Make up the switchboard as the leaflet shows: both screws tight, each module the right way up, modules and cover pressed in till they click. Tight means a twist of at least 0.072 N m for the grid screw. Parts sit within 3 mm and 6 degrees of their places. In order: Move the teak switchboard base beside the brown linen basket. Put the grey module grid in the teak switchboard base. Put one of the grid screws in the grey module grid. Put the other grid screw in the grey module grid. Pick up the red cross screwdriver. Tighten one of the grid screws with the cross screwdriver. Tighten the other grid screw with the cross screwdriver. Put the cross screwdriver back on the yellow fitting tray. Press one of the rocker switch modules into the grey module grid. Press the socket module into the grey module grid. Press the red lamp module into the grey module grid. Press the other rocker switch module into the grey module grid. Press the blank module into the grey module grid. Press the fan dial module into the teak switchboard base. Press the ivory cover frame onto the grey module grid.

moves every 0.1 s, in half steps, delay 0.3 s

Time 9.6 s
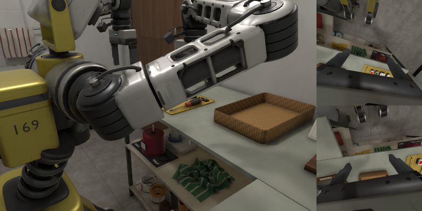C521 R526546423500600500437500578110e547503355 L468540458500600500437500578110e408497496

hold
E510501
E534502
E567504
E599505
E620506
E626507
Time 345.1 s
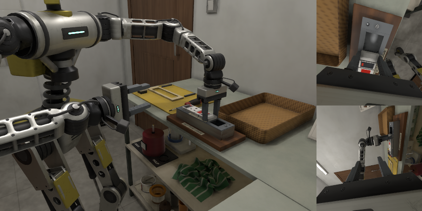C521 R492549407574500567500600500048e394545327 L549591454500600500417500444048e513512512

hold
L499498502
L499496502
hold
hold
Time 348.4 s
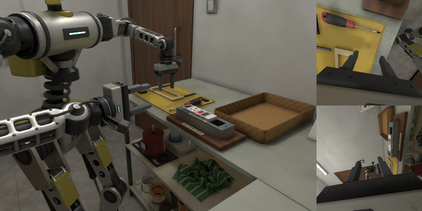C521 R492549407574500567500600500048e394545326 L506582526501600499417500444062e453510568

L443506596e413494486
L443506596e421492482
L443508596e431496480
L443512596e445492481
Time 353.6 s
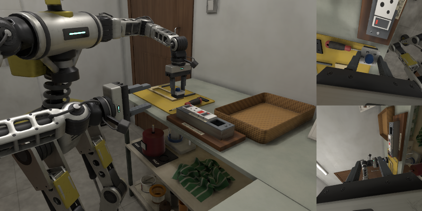C521 R492549407574500567500600500048e394545326 L520580502499600500418500443048e479509558

L558500405e570502413
L556502406
L558502407
L558502407
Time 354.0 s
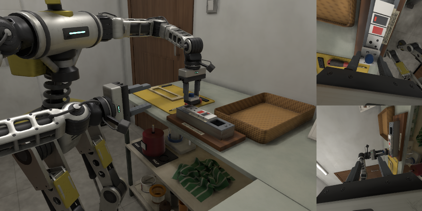C521 R492549407574500567500600500048e394545327 L534579478500600500418500443048e498510542

L554506410
L549510418
L537512439
L523512462
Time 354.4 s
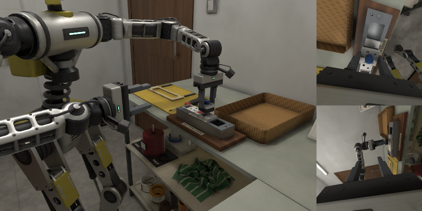C521 R492549407574500567500600500048e394545326 L547580458499600501418500443048e510511521

L513508484
hold
hold
hold
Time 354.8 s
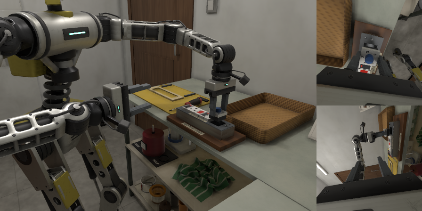C521 R492549407574500567500600500048e394545326 L554582446500600500418500443048e515514505

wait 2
L500504500
L500508500500502500500
L500510500
L500510500
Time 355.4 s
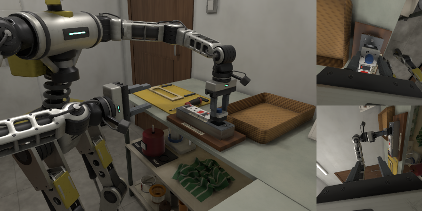C521 R492549407574500567500600500048e394545326 L554583446500600500418500443048e515514505

L500510500497500501500
L500510500
L500510500500500500500
L500512500
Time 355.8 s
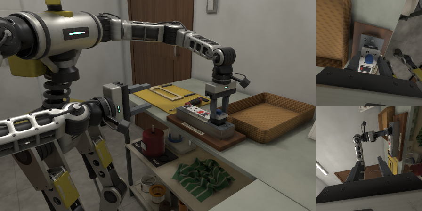C521 R492549407574500567500600500048e394545326 L554585446500600500417500444048e515515504

L500512500
L500512500
L500510500
L500510500
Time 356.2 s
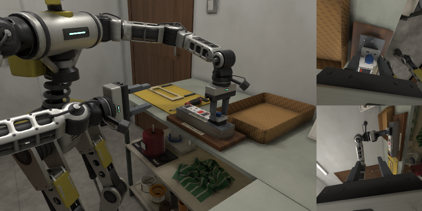C521 R492549407574500567500600500048e394545326 L554586446500600499417499444048e514516504

L500510500
L500512500
L500512500
L500512500
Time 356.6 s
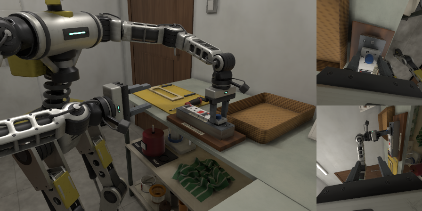C521 R492549407574500567500600500048e394545326 L554589446500600500417499444048e514517504

L500516500
L500522500
L500526500
L503502499
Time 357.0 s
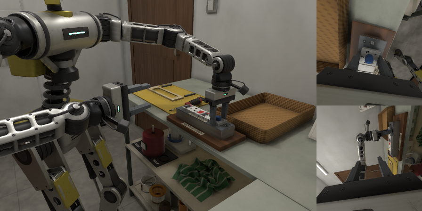C521 R492549407574500567500600500048e394545326 L554591446500600500417500444048e514518503

hold
hold
hold
hold
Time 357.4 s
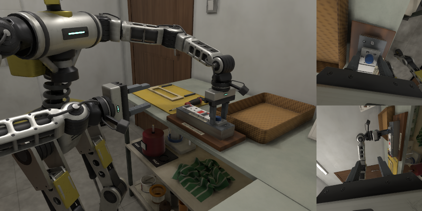C521 R492549407574500567500600500048e394545326 L554591446500600500417500444048e514518503

hold
L500498500
L500494500
hold
hold
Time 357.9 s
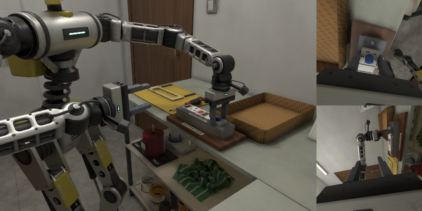C521 R492549407574500567500600500048e394545326 L554591446500600500417500444048e514518503

L500498500500500500500
hold
hold
hold
L500500500
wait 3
L500500500500500500540
L500500500500500500540
L500500500500500500529
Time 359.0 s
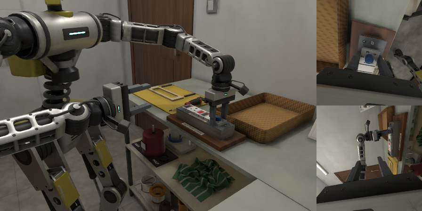C521 R492549407574500567500600500048e394545326 L554591446500600500417500444048e514518503

hold
hold
L500486500
L500464500
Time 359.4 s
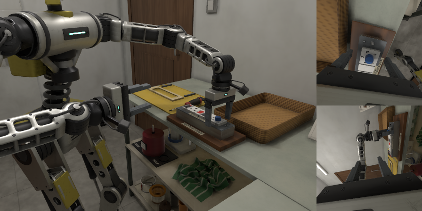C521 R492549407574500567500600500048e394545326 L554591446500600500417500444094e514518503

L493456519
L484462547499500502500
L473474575
L466484592
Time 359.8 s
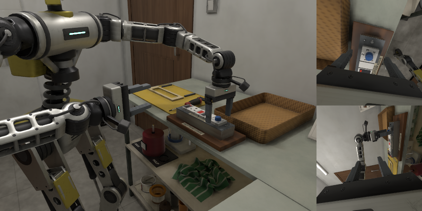C521 R492549407574500567500600500048e394545326 L554586446500600500417500444094e514516504

L463492601500500500500
L462496603
L462498603
L460500603
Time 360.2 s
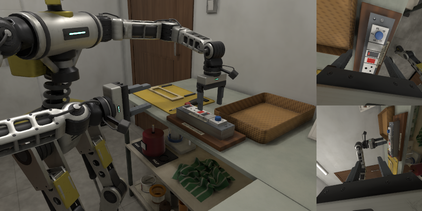C521 R492549407574500567500600500048e394545326 L548581463500600499417500444094e511513520

L460502603
L463502601
L463502601
L463502601
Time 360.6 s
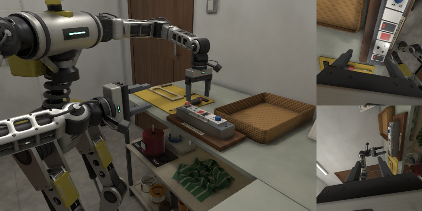C521 R492549407574500567500600500048e394545326 L539580485500600499417500444094e499511541

L463504601
L462506603
L462508603
L461508601
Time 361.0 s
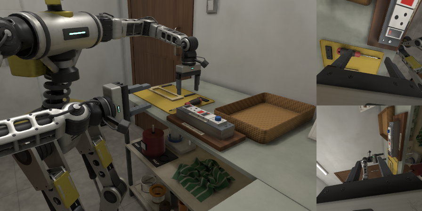C521 R492549407574500567500600500048e394545326 L531581507500600499417500444094e483510556

L461508601
L463510601e425494522
L463514601e431498518
L463516601e438496510
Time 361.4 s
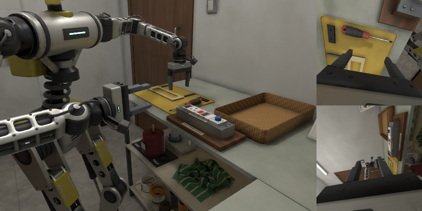C521 R492549407574500567500600500048e394545326 L522582530500600499417499444094e465508565

L463518601e446494507
L463522601
L466528594
L467534586
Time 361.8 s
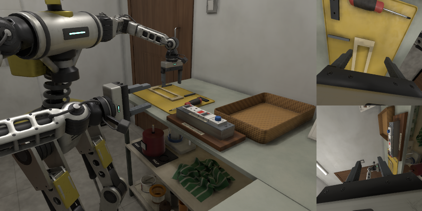C521 R492549407574500567500600500048e394545326 L514585552500600499417499444094e450506568

L477536564
L486534537
L493524517
hold
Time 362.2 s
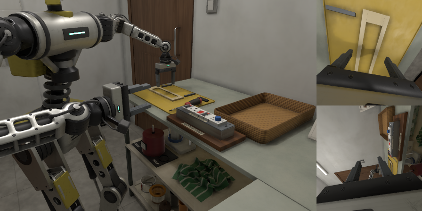C521 R492549407574500567500600500048e394545326 L507592571500600499417499444094e442505569

hold
hold
hold
L501512496500498500500
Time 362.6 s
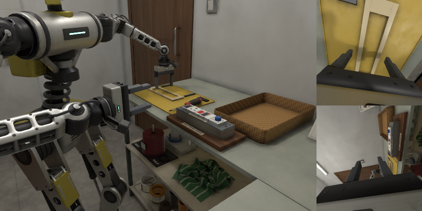C521 R492549407574500567500600500048e394545326 L505596575500600499417499444094e443505569

L500524494e508508501
L500532494e513512501
L502534494
L501530496
L500522500
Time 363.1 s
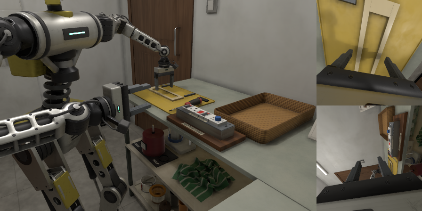C521 R492549407574500567500600500048e394545326 L505598574500600499417499444094e444506569

L500512500
hold
L500500500
hold
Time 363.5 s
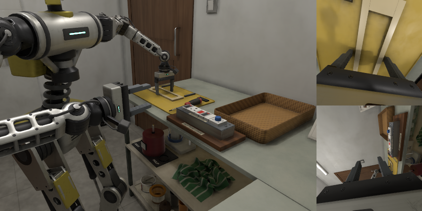C521 R492549407574500567500600500048e394545326 L506605573500600499418499443094e448507569

L500500500503498499460
L500500500502498501460
L500498500500500500460
L500500500498502499490
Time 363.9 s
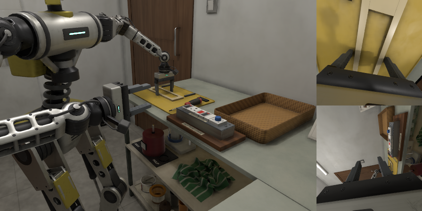C521 R492549407574500567500600500048e394545326 L506605573500600500418500443094e448507569

L500500500500500500490
L500500500500500500490
L501496498
L501480498
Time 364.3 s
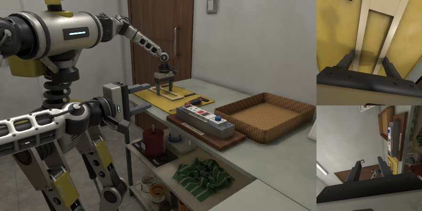C521 R492549407574500567500600500048e394545326 L506605573500600500418500443079e448507569

L504460491
L510444468
L518436443
L526442422e504500500
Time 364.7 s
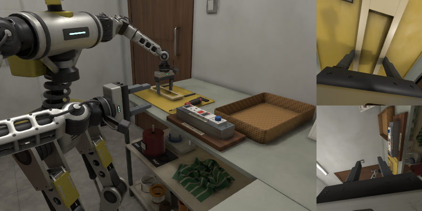C521 R492549407574500567500600500048e394545326 L506602573500600500418500443079e447507569

L531456409e520506499
L535466400e537508497
L533474397e548506493
L533478397e559506491
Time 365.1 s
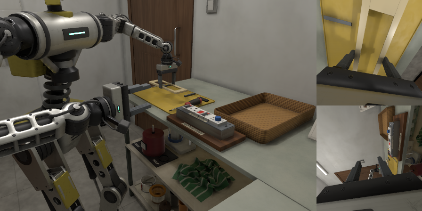C521 R492549407574500567500600500048e394545326 L510590559500600500418500443079e444505569

L533482397e567508487
L536486396
L536488396
L534490395
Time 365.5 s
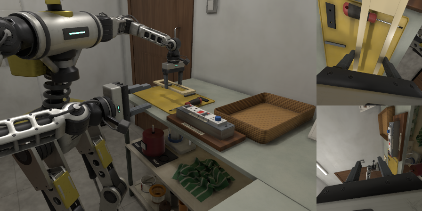C521 R492549407574500567500600500048e394545326 L517585540500600500418500443079e454507568

L534492395
L534494395
L536496396500500500500
L536498396
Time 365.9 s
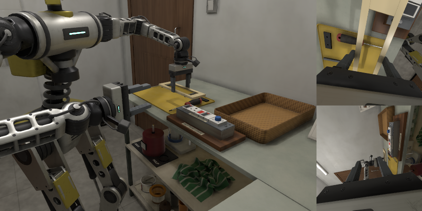C521 R492549407574500567500600500048e394545326 L525582515500600500418500443079e471509562

L534498395e579504428
L534500395e573502423
L536502396e566504418
L532508401e559506415
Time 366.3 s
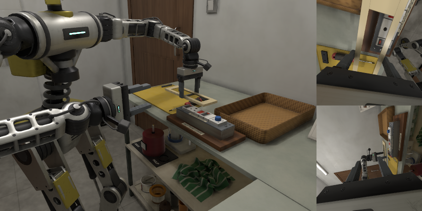C521 R492549407574500567500600500048e394545326 L533581492499600500418500443079e490511551

L530510411501502498500e545510423
L523512434e529512441
L513514460e517510462
L507510483e506506485
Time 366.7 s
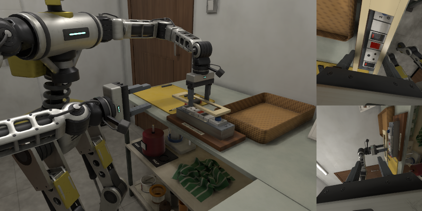C521 R492550407574500567500600500048e394545326 L540582472499600501418500443079e505511533

L502502494e501500498
Le499498502
hold
hold
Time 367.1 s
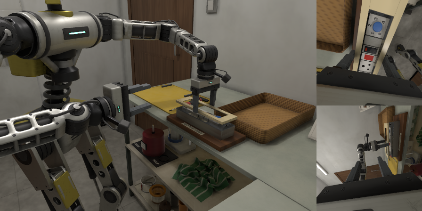C521 R492549407574500567500600500048e394545327 L544584462500600501417501444079e509514523

L500504500
L498508499497498501500
L498510499
L498510499
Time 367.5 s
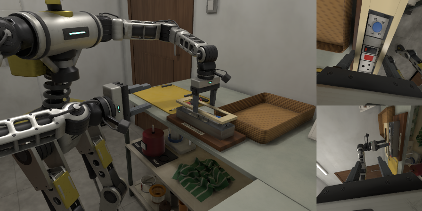C521 R492549407574500567500600500048e394545326 L543584462500600501417501444079e509514523

L498510499
L500512500
L500512500
L500510500
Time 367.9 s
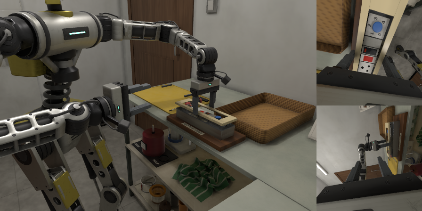C521 R492549407574500567500600500048e394545326 L543587462500600500418500443079e509514524

L500510500
L500512500
L500512500
L500510500
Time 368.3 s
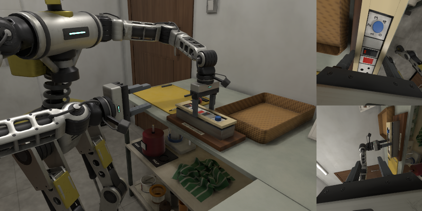C521 R492549407574500567500600500048e394545326 L543589462500600500418500443079e509516523

L500512500
L500516500
L500522500
L500526500
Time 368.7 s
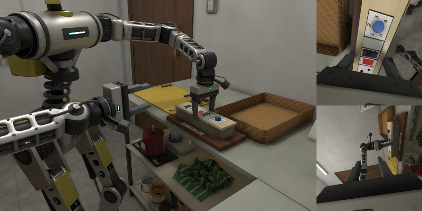C521 R492549407574500567500600500048e394545326 L543591462500600500418500443079e509516523

L500530500
L503502499
hold
hold
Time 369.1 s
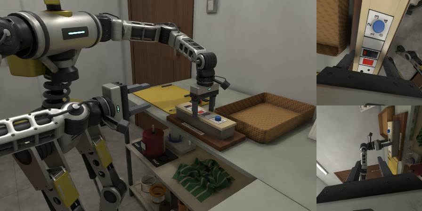C521 R492549407574500567500600500048e394545327 L543591462500600500418500443079e509517522

hold
hold
hold
L501498498
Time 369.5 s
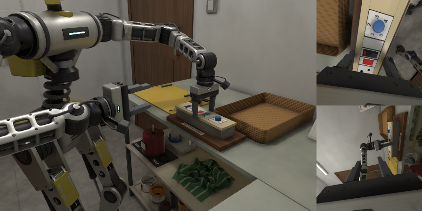C521 R492549407574500567500600500048e394545326 L543591462500600500418500443079e509517523

L501494498
hold
hold
L500500500500500500500
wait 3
L500500500500500500521
hold
hold
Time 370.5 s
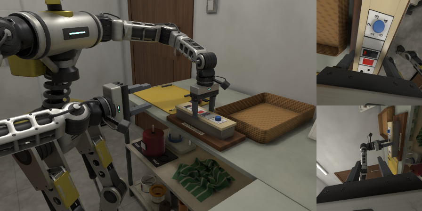C521 R492549407574500567500600500048e394545326 L543591462500600500418500443079e509517523

hold
L498498499
L500484500
L500462500
L499444502
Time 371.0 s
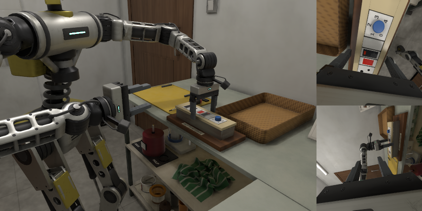C521 R492549407574500567500600500048e394545326 L543591462500600500418500443100e509517523

L499434504
L489432511499500502500
L479432522
L460444538
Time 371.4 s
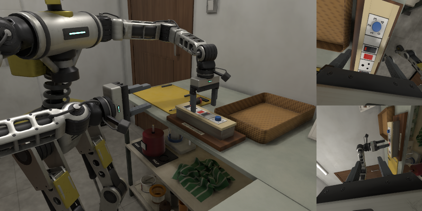C521 R492549407574500567500600500048e394545326 L543582462500600500418500443100e509514524

L445458554
L433472566
L429480571
L431486568
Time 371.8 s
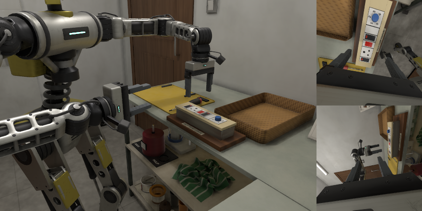C521 R492549407574500567500600500048e394545326 L537568468500600500418500443100e506508531

L436488561
L451490548
L468494533
L483498515
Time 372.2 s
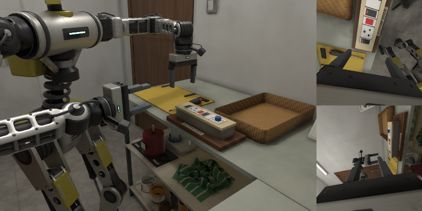C521 R492549407574500567500600500048e394545326 L522564483500600500418500443100e494507547

L494500504
hold
hold
hold
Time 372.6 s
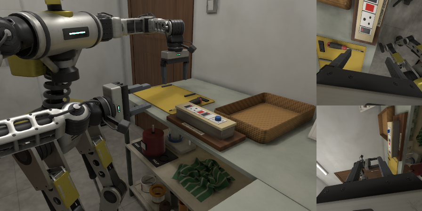C521 R492549407574500567500600500048e394545326 L516563489500600500418500443100e485507554

hold
hold
hold
hold
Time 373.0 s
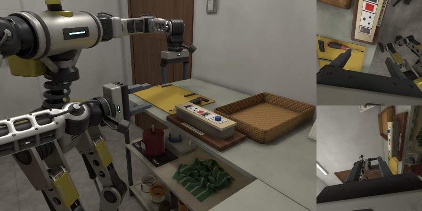C521 R492549407574500567500600500048e394545326 L516563489500600500418500443100e486507554

hold
hold
hold
